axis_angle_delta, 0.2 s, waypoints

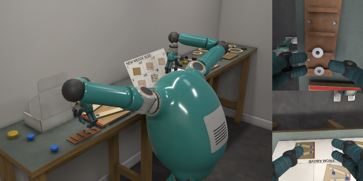R 317 -398 168, 0 0 -100, 0 100 0, 49, tips 0 -34 146, 12 32 147, -12 32 147. L 377 302 56, 0 0 -100, 100 -1 0, 31, tips 0 25 130, 12 -23 130, -12 -23 130. Base. Camera -727 1209 865, 59 -70 -40, -76 -64 0

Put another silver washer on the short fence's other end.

right position: 0.1 0.0 0.0; gripper: 4.9; thumb: 0.0 0.0 0.0; index: 0.0 0.0 0.0; middle: 0.0 0.0 0.0
left position: 0.1 -0.1 -0.5; rotation: 0.64 0.71 -0.28 0.3; gripper: 3.1; thumb: 0.0 0.0 0.0; index: 0.0 0.0 0.0; middle: 0.0 0.0 0.0
base: 0.0 0.0 0.0
